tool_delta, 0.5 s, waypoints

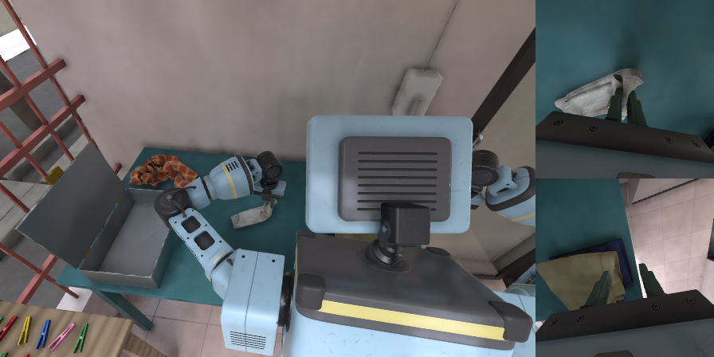R 538 666 463, 0 100 1, 99 1 -13, 49. L 21 803 603, 3 100 0, 97 -3 -24, 10. Base. Camera 1569, 1 74 68, 100 -2 0

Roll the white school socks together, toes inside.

R500500501 L495489488470502485495 B499501500
